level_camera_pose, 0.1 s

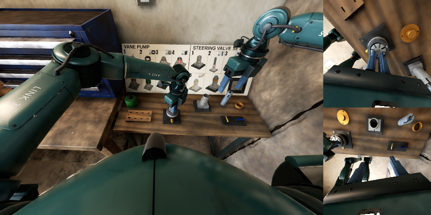R 276 285 337, -1 100 -1, 97 1 26, 70. L 67 445 352, 0 100 0, 73 0 68, 9. Base. Head -3 51. Camera 529, 0 78 63, 100 0 0
R569571334499600499597501526070 L517611338500600500573500568009 B500500500 E500500

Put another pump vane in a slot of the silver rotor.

L517610338500600500573500568017
